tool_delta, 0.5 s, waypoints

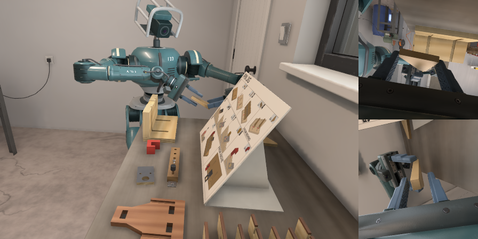R 93 287 967, 87 47 -14, -48 88 -2, 36. L 153 305 971, -94 33 8, -11 -8 -99, 69. Base. Camera 1240, 2 37 93, 100 -5 0

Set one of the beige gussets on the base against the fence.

R500500499500500500464 L500500500500500500490 B500500500
